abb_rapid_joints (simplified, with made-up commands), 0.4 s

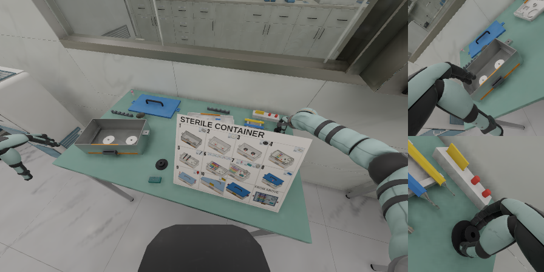R joints 56 58 -60 62 66 -48 56, 634 -417 15, 0 0 -100, 97 -25 0, 34, tips 13 17 104, 18 63 105, 4 63 105. L joints -50 78 64 133 104 -74 44, 321 441 251, 0 0 -100, -100 0 0, 81, tips 13 10 103, 18 -89 104, 3 -90 105. Torso joints 241. Base. Head 0 44. Camera 140 1 580, 62 0 -78, 0 -100 0
T_ROB_R: MoveAbsJ [55.8,57.8,-60.1,62.1,66.4,-47.9,56.3], v10, fine, tool0;
T_ROB_R: g_MoveTo 33.7;
T_ROB_R: Set_thumb [13.1,16.7,104.3];
T_ROB_R: Set_index [17.7,62.9,105.1];
T_ROB_R: Set_middle [3.8,63.2,105.0];
T_ROB_L: MoveAbsJ [-49.6,77.6,63.5,132.6,103.6,-73.7,43.8], v10, fine, tool0;
T_ROB_L: g_MoveTo 80.6;
T_ROB_L: Set_thumb [12.7,10.3,103.3];
T_ROB_L: Set_index [17.8,-89.0,104.3];
T_ROB_L: Set_middle [3.4,-89.5,105.2];
Set_torso [240.7];
Set_base [0.0,0.0,0.0];
Set_head [0.1,44.1];

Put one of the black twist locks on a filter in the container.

T_ROB_R: g_MoveTo 22.9;
T_ROB_R: Set_thumb [12.2,21.7,104.3];
T_ROB_R: Set_index [17.7,56.2,105.1];
T_ROB_R: Set_middle [3.8,57.6,105.0];
Set_base [0.0,0.1,0.0];
